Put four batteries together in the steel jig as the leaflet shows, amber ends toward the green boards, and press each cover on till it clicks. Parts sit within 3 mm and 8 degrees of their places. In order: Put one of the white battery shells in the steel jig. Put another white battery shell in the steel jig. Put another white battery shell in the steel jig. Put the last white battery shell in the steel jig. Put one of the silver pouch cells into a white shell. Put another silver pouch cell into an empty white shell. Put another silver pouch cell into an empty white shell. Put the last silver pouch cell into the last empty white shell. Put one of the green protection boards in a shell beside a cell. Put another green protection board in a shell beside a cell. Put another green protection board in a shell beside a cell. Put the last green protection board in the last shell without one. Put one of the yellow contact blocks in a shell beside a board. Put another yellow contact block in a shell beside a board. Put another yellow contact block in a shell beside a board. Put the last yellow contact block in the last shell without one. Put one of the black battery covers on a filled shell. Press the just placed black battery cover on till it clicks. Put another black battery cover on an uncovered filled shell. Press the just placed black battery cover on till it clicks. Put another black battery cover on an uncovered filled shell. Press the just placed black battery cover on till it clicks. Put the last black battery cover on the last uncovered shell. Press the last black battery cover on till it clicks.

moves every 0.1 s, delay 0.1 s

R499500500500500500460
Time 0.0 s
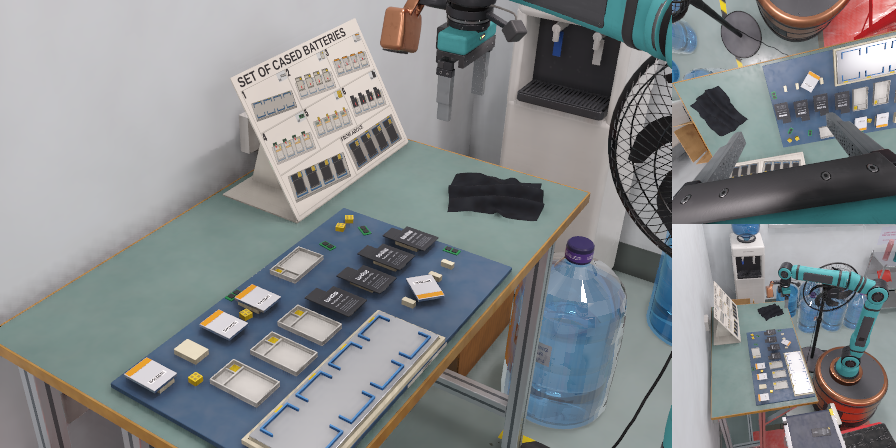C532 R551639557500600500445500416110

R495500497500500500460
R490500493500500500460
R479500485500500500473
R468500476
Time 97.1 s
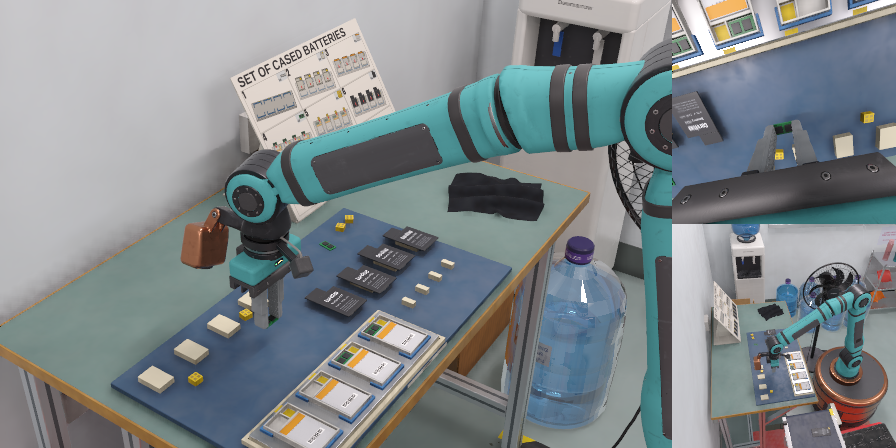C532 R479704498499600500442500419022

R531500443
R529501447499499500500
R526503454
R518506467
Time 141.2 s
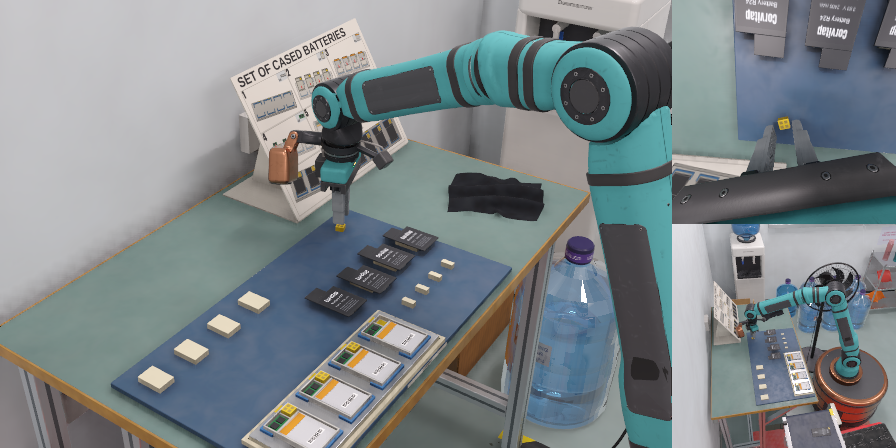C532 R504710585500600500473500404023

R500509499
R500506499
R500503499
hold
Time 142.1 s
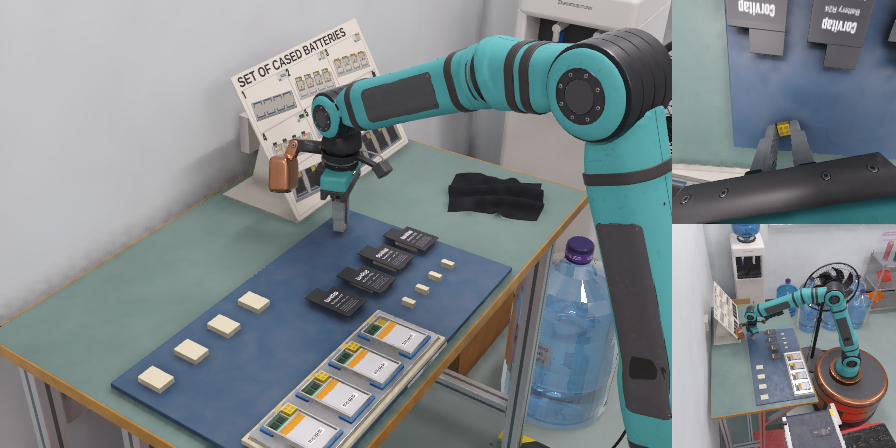C532 R504713585500600500473500404015

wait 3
R500497499
R500492499
R501481496500501500500
R502473490500502500500
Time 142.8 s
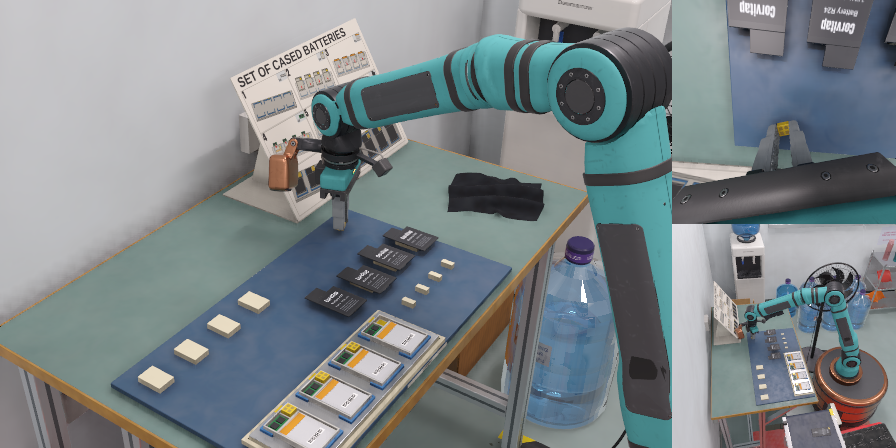C532 R504711585500600500473500404015

R506473473500504500500
R510479456500506500500
R512488443500507500500
R513494439500507500500
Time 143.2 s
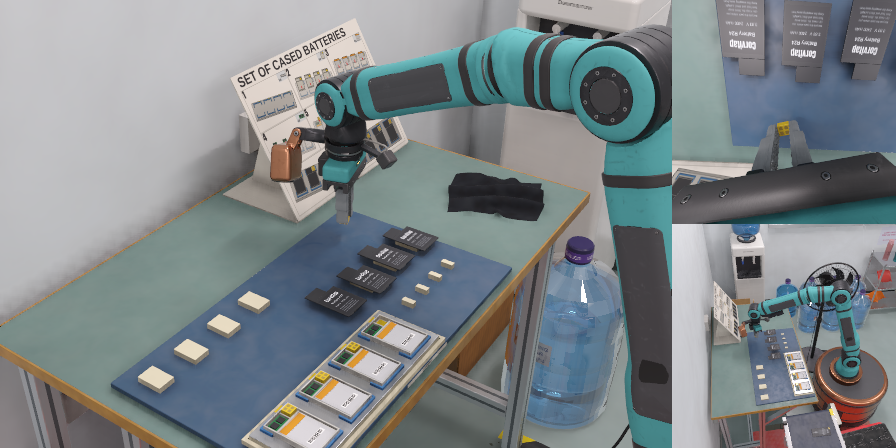C532 R507703573500600500467500406015

R514498438500507500500
R514499438500507500500
R514499437500507500500
R513500437499507500500
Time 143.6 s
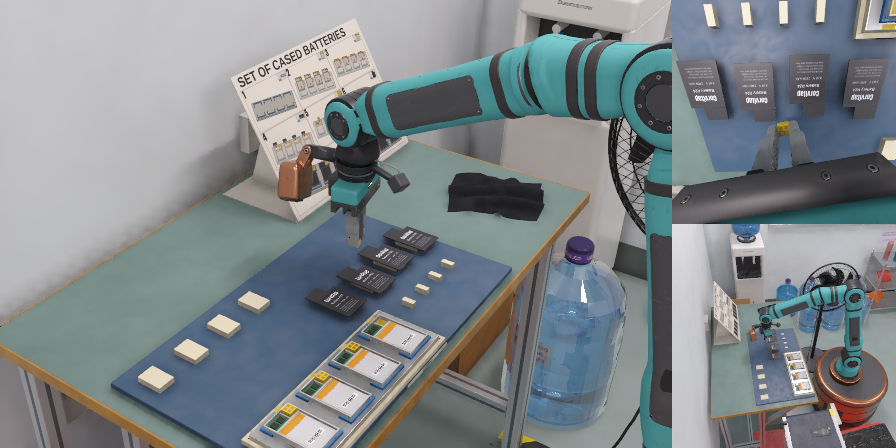C532 R512703551500600500459500409015

R513500438499507500500
R513500438499508500500
R513500438500508500500
R513500439500507500500
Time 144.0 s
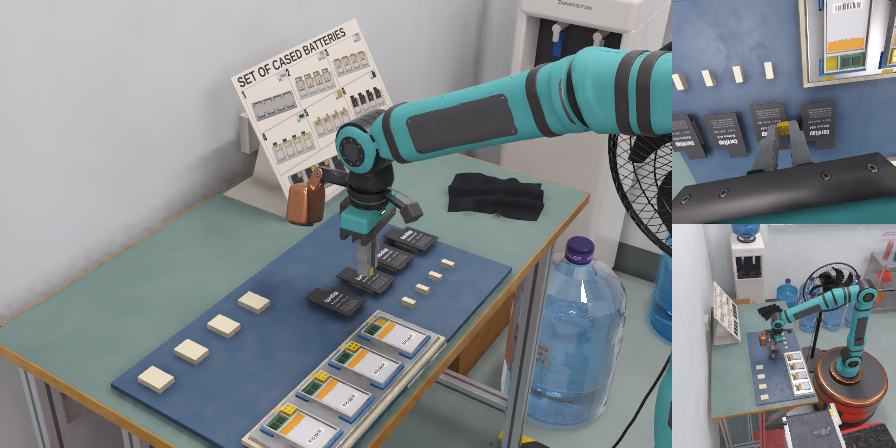C532 R516703529500600500450500413015

R512501443500506500500
R510503451499506500500
R507506465
R503509480499503500500
